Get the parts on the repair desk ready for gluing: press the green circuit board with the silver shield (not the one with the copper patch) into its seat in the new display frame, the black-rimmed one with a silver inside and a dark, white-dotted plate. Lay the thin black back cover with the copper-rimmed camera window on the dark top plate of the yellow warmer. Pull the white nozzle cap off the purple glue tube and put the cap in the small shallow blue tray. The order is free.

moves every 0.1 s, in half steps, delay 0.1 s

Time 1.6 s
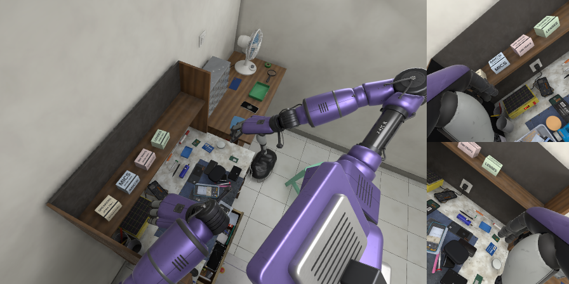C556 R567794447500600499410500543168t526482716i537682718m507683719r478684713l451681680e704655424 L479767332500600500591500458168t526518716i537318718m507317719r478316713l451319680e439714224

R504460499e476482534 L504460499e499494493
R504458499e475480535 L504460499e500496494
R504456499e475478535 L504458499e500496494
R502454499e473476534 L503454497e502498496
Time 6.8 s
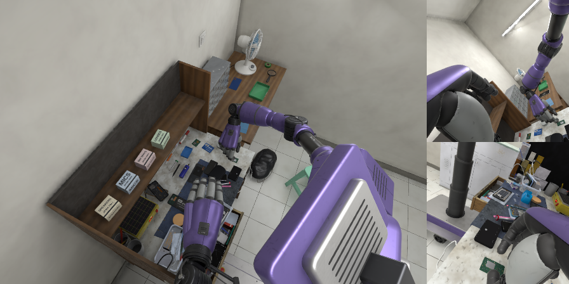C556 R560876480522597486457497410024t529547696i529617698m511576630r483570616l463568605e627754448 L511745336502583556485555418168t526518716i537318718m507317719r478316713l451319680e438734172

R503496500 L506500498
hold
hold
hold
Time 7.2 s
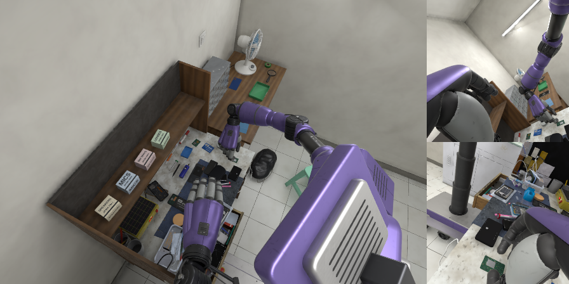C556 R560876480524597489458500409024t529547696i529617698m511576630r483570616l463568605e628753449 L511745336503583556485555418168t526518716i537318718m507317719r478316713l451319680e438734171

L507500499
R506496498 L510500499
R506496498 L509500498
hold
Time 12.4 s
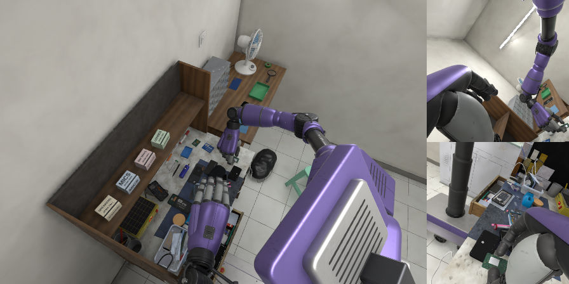C556 R557870467522597491457501410015t530552696i530610698m511577618r482573605l462571595e641749450 L516746337498575566472563427168t526519716i537318718m507317719r478316713l451319680e441740169

R485480431494504508500t500504499i501496499m500500499r500500499l501500499 L538516504527510525500
R485488428492504507500m500501497r500500497l501500498 L539518503528508526500
R483488425m500501496r500501496l500501497 L541520499528506526500
R483492422493504504500e482520492 L540522494528504526500
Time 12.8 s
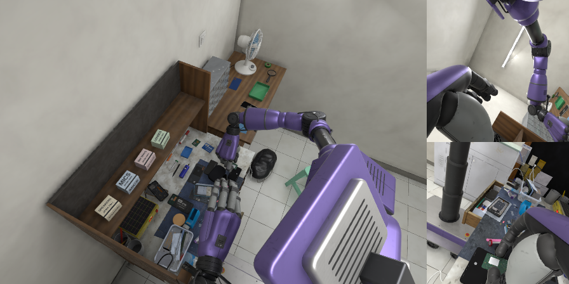C556 R553866452519598489455499411015t530552696i530610698m511577616r483573604l463571594e650746451 L523747339490559580455569444168t526519716i537318718m507317719r478316713l451319680e449756165

R480496425495504504500m500500498r500501498l500501498 L534524494525500526500
R481498429495504504500m500500498r500501498 L526526496524496524500e556564467
R481500429495504504500 L518530500524492524500e565566468
R481504429 L504534499521486524500e576568466
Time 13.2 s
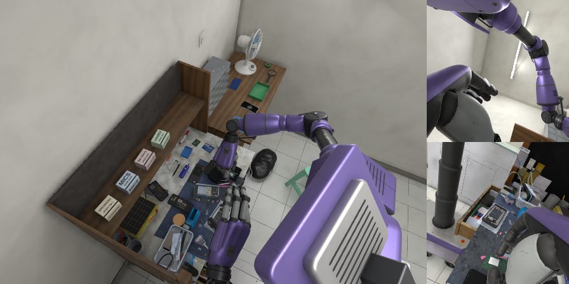C556 R548865436518598488454498411016t530552696i530610698m511578613r483574601l462572592e652746450 L528750339480539590442569457168t526519716i537318718m507317719r478316713l451319680e463774159

R478504426497504503500 L495538497518480524500e583568468
R477504427497504503500 L482542497514476522500e579560472
R478506432497504503500 L470548502510472521500e584560478
R478508432497504503500 L461552504504470517500e585554485
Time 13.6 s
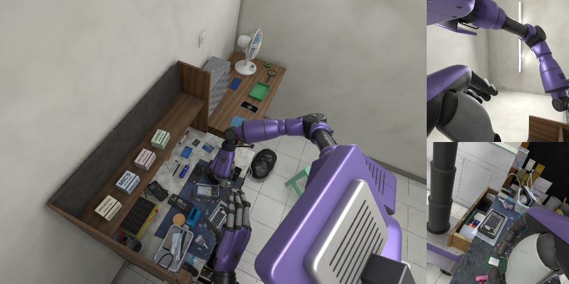C556 R543867421518598487451497413016t530552696i530610698m511578613r483574601l462572591e652749449 L524757339462522590436564457168t526519716i537318718m507317719r478316713l451319680e482789152

R477510430498504501500 L456562504499468517500
R475510429498504501500 L453570504493468517500
R473510426497504500500 L454576505487472516500
R471512427499504498500 L457576508482474513500e500506524
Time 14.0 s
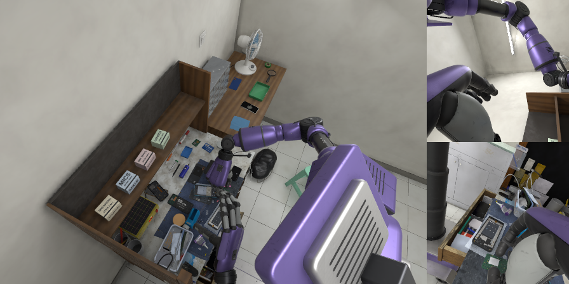C556 R538869406518597486449497414016t530552696i530610698m511578613r483574601l462572591e649754447 L512770339442517579439556443168t526519716i537318718m507317719r478316713l451319680e500800148

R470514428500504500500 L458578510481476511500e482500531
R469514434500504500500 L461578510479480510500
R470512438499504498500 L465580509475482511500
R478506456 L464578510472480511500
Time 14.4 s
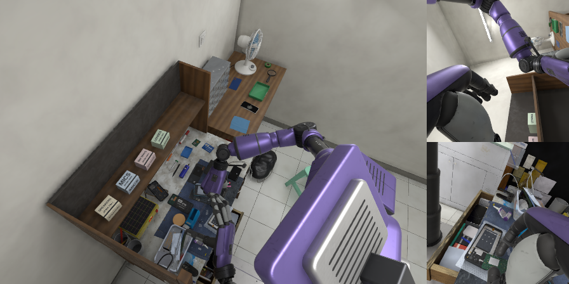C556 R531873392521597486447499415016t530552696i530610698m511578613r483574601l462572591e643761444 L502787341428521566445541427168t526519716i537318718m507317719r478316713l451319680e503803152

R489502478 L464576513471480509500
L468568512471482506500e472494559
R504498502 L478552511476484505500e472494556
Rt500503500m500500501r499500501l501500501 L487532506483490502500
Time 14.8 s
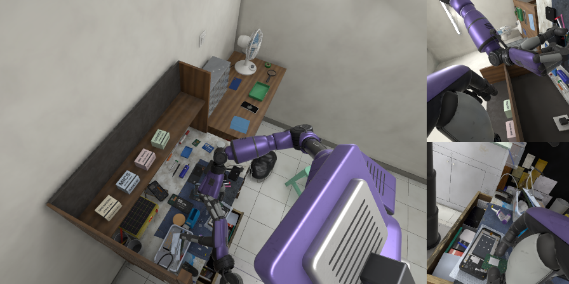C556 R528873387522597485446499416016t530552696i530610698m511578613r483574601l462572591e639764442 L493803343417526549455521413168t526519716i537318718m507317719r478316713l451319680e502804162

Ri500497499m500500503r499499502l501499502
Rm500499504r500499503l501499503 L502502499
Rm500499504r500499503l501499503 L503498497
hold
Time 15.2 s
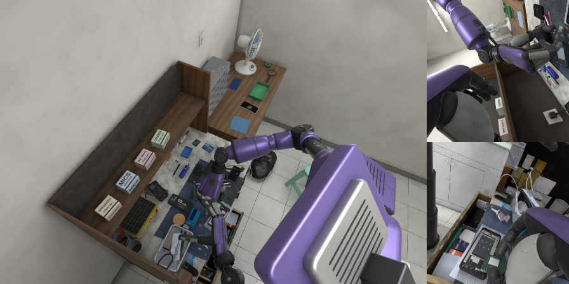C556 R528873387521597485446498416015t530552696i530610698m511577616r482573603l462571594e640764442 L492806343415528545458516411168t526519716i537318718m507317719r478316713l451319680e501804167

L503500500500500500500
hold
R501500502
hold
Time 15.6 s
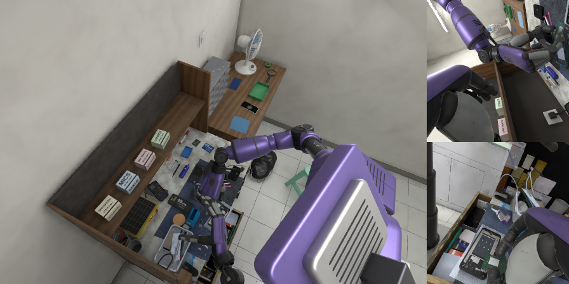C556 R528874387521597485446498416015t530552696i530610698m511577618r482573605l462571595e640764442 L492806343415528545458516411168t526519716i537318718m507317719r478316713l451319680e501804167

hold
hold
R521510490498500491500 L503498497
R537524479493502482500
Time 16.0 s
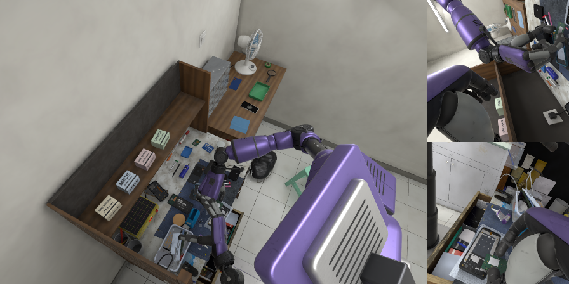C556 R529874388521596485446498416015t529552696i530610698m511577618r482573605l462571595e640764442 L492806343416528545458516411168t526519716i537318718m507317719r478316713l451319680e501804167

R542532475489502481500
R534530481490502482500e459526483
R522524489m500500501r500499501
R513520494499500496500i501497498m500501500r500499500
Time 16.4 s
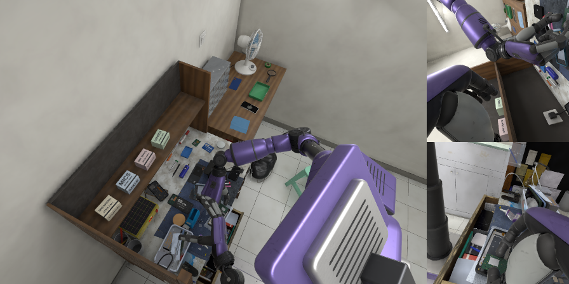C556 R537880383534591477445499417015t529552696i530610698m511577618r482573605l462571595e638767439 L492806343416528546457516411168t526519716i537318718m507317719r478316713l451319680e501804167

R507514496t501504498i501496498m500501499r500500498l501500499
R506514498t501505498i501495498m500501497r500501497l501501498
Ri500496499m500500497r500501497l501501497
R502502499t500503499i500497499m500500499r500501499l501500499
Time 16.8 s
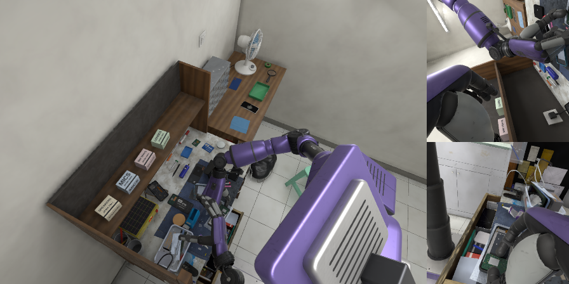C556 R538883382535591477445500417016t530552696i530610698m511578616r483573603l462571594e637769438 L492806343416528545458516411168t526519716i537318718m507317719r478316713l451319680e501804167

Rm500499502r500500501l501499501
Rr500499502l501499502
Ri500497499
Rt500501500i500499500m500501499r500500499l500500499
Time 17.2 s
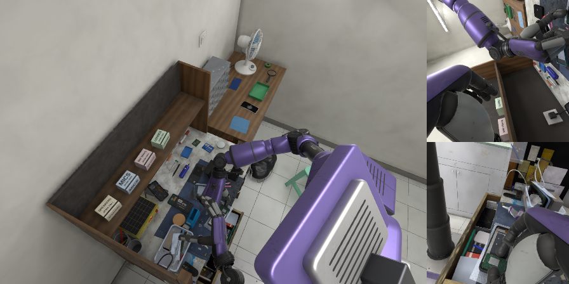C556 R538883382534591477445500416015t530552696i530610698m511577617r483572604l463570594e637769438 L492806343416528545458516411168t526519716i537318718m507317719r478316713l451319680e501804167

Rt500499500i500501500m500501498r500501498
Rt500498500i500502500l500501499
Rt500496500i500504500
Rt499495500i499505500
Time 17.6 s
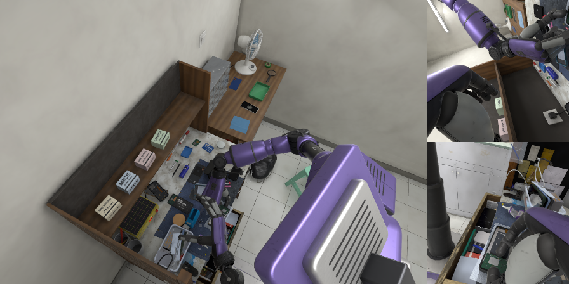C556 R538883382534591477445500416017t530551696i530611698m511578616r483573603l462571593e637769438 L492806343416528545458516411168t526519716i537318718m507317719r478316713l451319680e501804167

Rt499494500i499505500m500499506r500498504l500499503
Rt498495500m500499510r500496506l500500505
Rm500500510r500496506l500501506
R503496500t499499501m500500508r500498505l500501505
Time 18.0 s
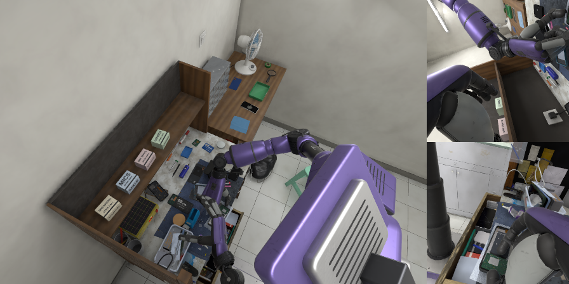C556 R538884382534591477445500416025t529545695i529617698m511576623r483570607l462571597e637769438 L492806343416528545458516411168t526519716i537318718m507317719r478316713l451319680e501804167

R503490500t500502500m500500504r500500504l500500503
R502484499m500500503r500500503l500499502
R502484499r500501503
R503488500t500501500r500501503l501499502
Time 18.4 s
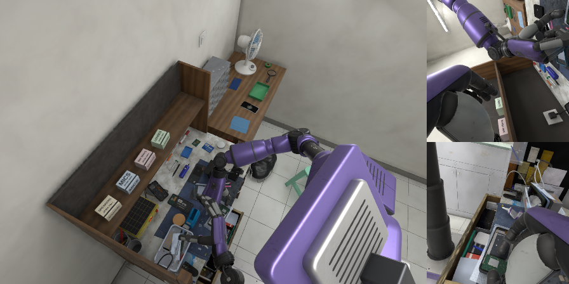C556 R538881382534591477445500416024t529546696i529617698m511576629r483569612l462571601e637768439 L492806343415528545458516411168t526519716i537318718m507317719r478316713l451319680e501804167

hold
Rr499501502l501499501
R502500499l501499501
hold
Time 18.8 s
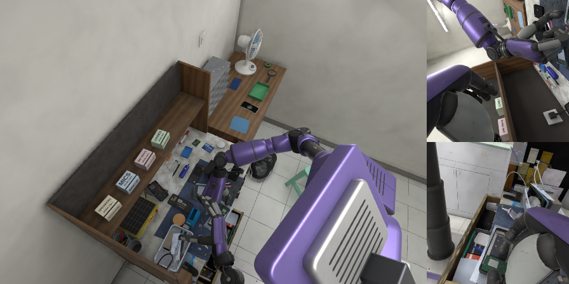C556 R538881382534591477445500416024t529547696i529617698m511576629r483570615l462570603e638767439 L492806343416528545458516411168t526519716i537318718m507317719r478316713l451319680e501804167

Rl501499501
Rt501507500i501494500
hold
Rt500506500
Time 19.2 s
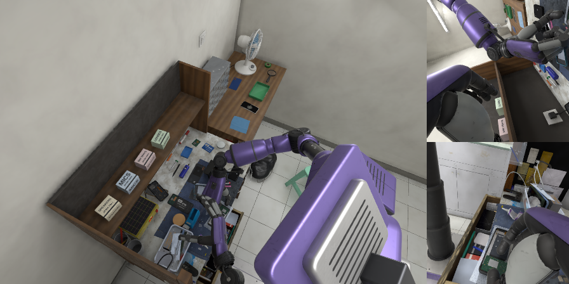C556 R538881382534591477445500416019t529550696i529614698m511576629r482570616l463569604e637768439 L492806343416528545458516411168t526519716i537318718m507317719r478316713l451319680e501804167

Rt500503500i501494500
hold
Rt500502500i500494500
Rt499502500i500494500
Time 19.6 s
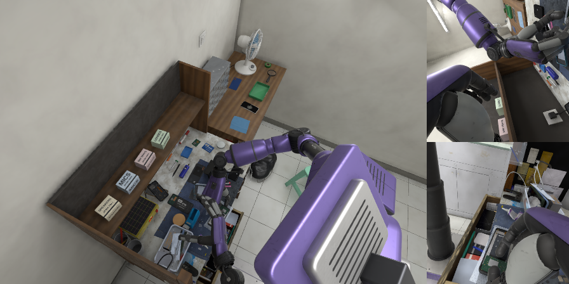C556 R538881382534591477445500416011t530555696i531608698m511576629r482570616l463569604e637768439 L492806343416528545458516411168t526519716i537318718m507317719r478316713l451319680e501804167

Rt499502500i500494500
Rt500503500i501494500
Rt501504500i501494500
Rt500504500i500494500
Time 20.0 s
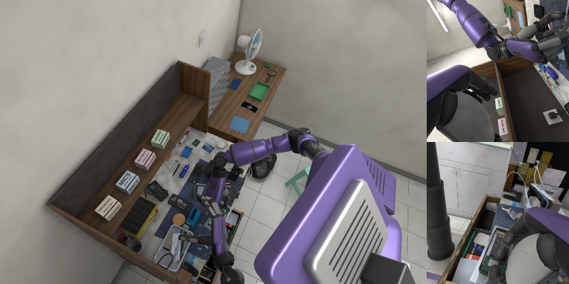C556 R538881382534591477445500416005t529558696i531601699m511576629r482570616l463569604e637768439 L492806343416528545458516411168t526519716i537318718m507317719r478316713l451319680e501804167

Rt500504500i500494500
Rt500504500i501494499
Rt500504500i501494499
Rt500504500
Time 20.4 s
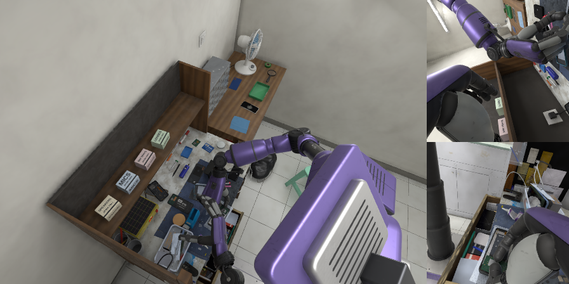C556 R538881382534591477445500416000t529563696i532595699m511576629r482570616l463569604e638768439 L492806343416528545458516411168t526519716i537318718m507317719r478316713l451319680e501804167

Rt500505500
Rt500505500
Rt500505500
Rt500500499
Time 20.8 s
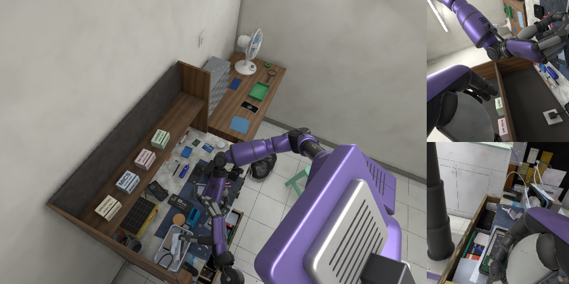C556 R538881382534591477445500416000t529568696i532592698m511576629r482570616l463569604e638768439 L492806343416528545458516411168t526519716i537318718m507317719r478316713l451319680e501804167

Rt500504498i500496498m500500499r500500498l500500499
Rt501508496i502491495m500500495r500500495l500500496
R503500497504500505500t502514494i503486493m500499494r500500495l501501496
R506500498510500515500t502514494i503486493m500500494r500500495l501501496
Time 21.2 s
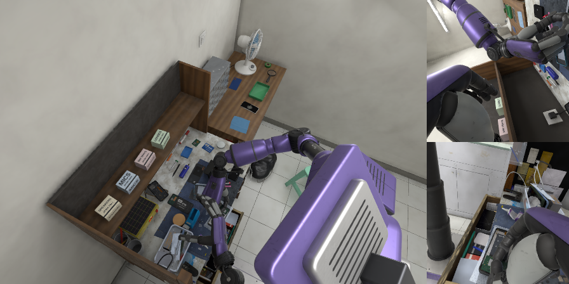C556 R538881382534591477445500417000t530570695i533591698m511577626r482570613l462569601e638768439 L492806343416528545458516411168t526519716i537318718m507317719r478316713l451319680e501804167

R507500496517500525500i502487493m500500494r500501495l501501496
R509502495521500530500m500500495r500501495l501501496
R509502495519500531500m500500495r500501495l501501496
R507502496515500527500m500500495r500501495l500501496
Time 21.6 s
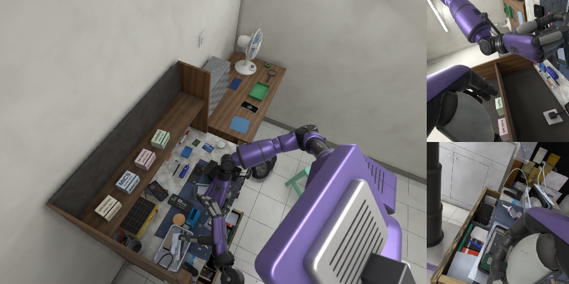C556 R538882382518598490445502416000t530570695i533590697m512576619r483571607l463571596e646763441 L492806343415528545458516411168t526519716i537318718m507317719r478316713l451319680e501804167

R506504498510500518500m500500495r500501495l500501496
R504510499m500500495r500501495l500501496
R503514500m500501496r499501496l500501496
R503516500498500501500m500502497r499502497l500501497
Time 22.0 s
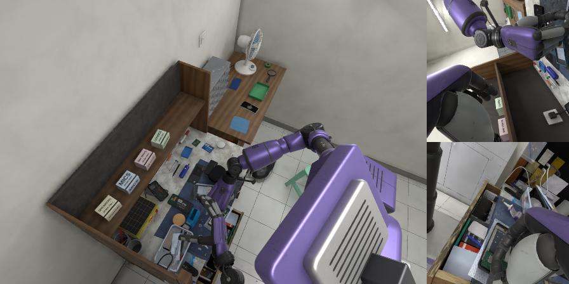C556 R537883383508600497445502417000t530570695i533590697m512576613r483572601l462572591e654760442 L492806343415528545458516411168t526519716i537318718m507317719r478316713l451319680e501804167

R503512500m500502498
Rr500503499
Rr500503499
hold
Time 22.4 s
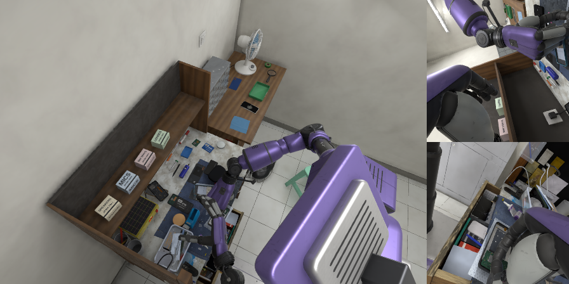C556 R537884382507600496445500417000t530570695i533589696m512579610r483575598l461573589e654761441 L492806343416528545458516411168t526519716i537318718m507317719r478316713l451319680e501804167

R506504500
R507494499
R507482499
R503468497
